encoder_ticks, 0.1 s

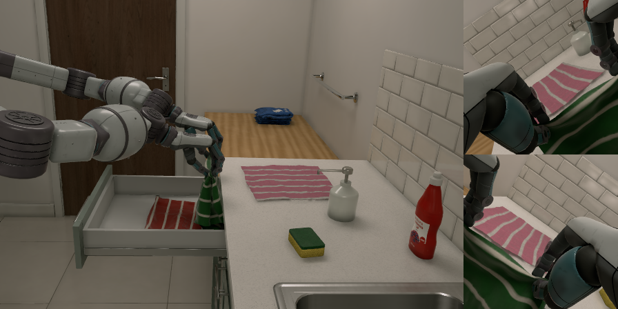R joints 94 41 -89 98 18 -60 80, 875 -132 991, 39 -1 -92, 92 -2 39, 0, tips 22 49 151, 30 69 154, 6 71 153. L joints 86 34 -76 89 27 -44 53, 905 32 994, 37 -13 -92, -87 30 -39, 1, tips 22 -49 152, 30 -69 154, 6 -72 154. Torso joints 508. Base. Camera 635 -1398 1503, 22 92 -33, 97 -22 5
3114,2517,1037,3164,2254,1370,2958,0,22,49,151,30,69,154,6,71,153,3025,2430,1188,3062,2355,1542,2652,1,22,-49,152,30,-69,154,6,-72,154,508,0,0,2048

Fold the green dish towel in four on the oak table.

3113,2517,1037,3163,2255,1372,2958,0,22,54,149,30,66,152,6,70,152,3024,2429,1188,3061,2354,1542,2652,0,22,-55,150,29,-65,151,6,-70,153,508,0,0,2048
